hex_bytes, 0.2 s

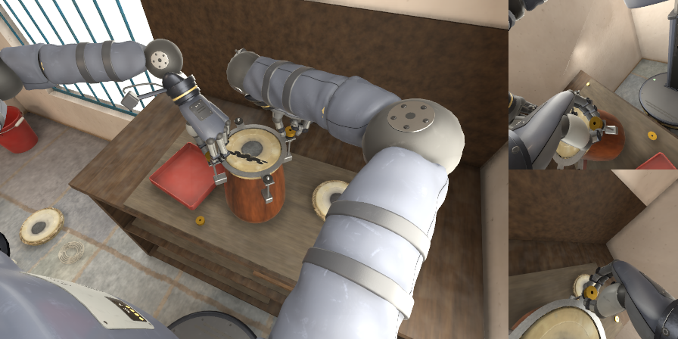R 68 493 487, 0 100 0, 95 0 31, 19, tips 15 30 125, 24 64 126, 6 64 125, -10 40 64, -21 40 58. L -123 492 415, -1 100 1, -74 -1 67, 20, tips 15 -29 124, 24 -63 125, 7 -65 125, -10 -40 64, -21 -40 57. Base. Camera 789, -3 80 60, 100 4 0

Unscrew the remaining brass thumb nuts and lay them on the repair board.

7F77FC7FD7FB7F73C4F488008008008008008008008008008008007EB80180D7F68018017FB8047FA3C6F398008008007FE80E7F180280E7FA8018017DF80B7FF7F1800800800
